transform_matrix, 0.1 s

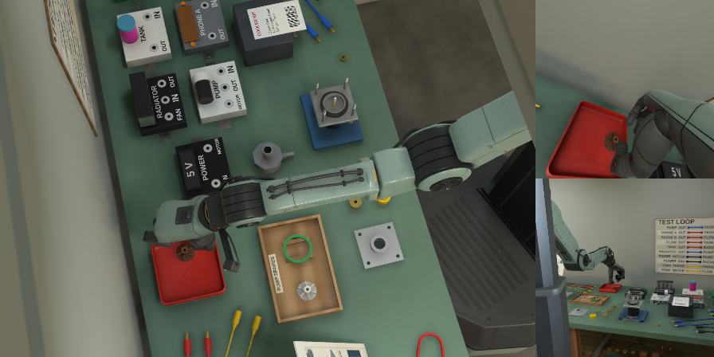R 762 -289 51, 0 0 -100, 77 -64 0, 22, tips 22 28 129, 22 85 131, 8 53 89, -13 48 79. Base. Camera 881 160 1591, -20 -29 -94, -83 56 1
matrix: 0.640 0.768 -0.003 0.762 0.768 -0.640 0.002 -0.289 -0.001 -0.003 -1.000 0.051; gripper: 0.022; thumb: 0.022 0.028 0.129; index: 0.022 0.085 0.131; middle: 0.008 0.053 0.089; ring: -0.013 0.048 0.079
base: 0.000 0.000 0.000

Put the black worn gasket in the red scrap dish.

matrix: 0.640 0.768 -0.003 0.763 0.768 -0.640 0.002 -0.289 -0.001 -0.003 -1.000 0.062; gripper: 0.025; thumb: 0.022 0.025 0.129; index: 0.022 0.088 0.131
